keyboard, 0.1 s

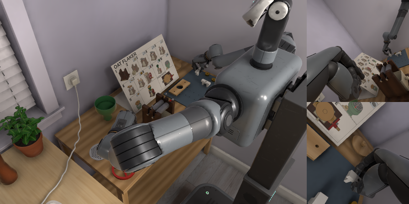R 285 1029 1356, 14 98 16, -76 0 65, 13, tips 17 33 123, 25 62 125, 6 63 124, -13 41 58. L -82 830 740, 17 77 62, -19 64 -74, 0, tips 23 -44 80, 24 -48 124, 6 -44 75, -13 -40 67. Base. Camera 1090, 0 69 72, 100 0 0

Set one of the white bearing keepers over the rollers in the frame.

R> a6 r15 q1 x13 ring 0 1 -2
